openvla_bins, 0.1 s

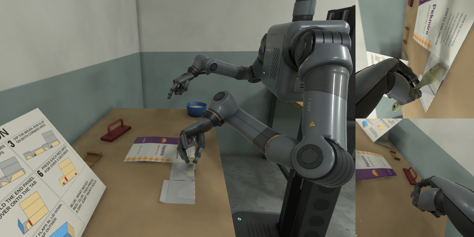R 9 -113 1109, -16 94 30, -92 -3 -40, 0, tips 35 77 95, 30 110 121, 6 40 65, -13 37 59. L 44 132 691, -7 94 -34, 99 3 -14, 7, tips 17 -35 124, 25 -60 124, 6 -58 125, -14 -43 56. Base. Camera 440, -1 -93 -37

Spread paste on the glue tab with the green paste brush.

128 128 128 128 128 128 0 128 128 128 128 128 128 128 128 128 128 128 128 115 129 129 128 128 128 0 128 128 128 128 128 128 128 128 128 128 128 128 128 128 128
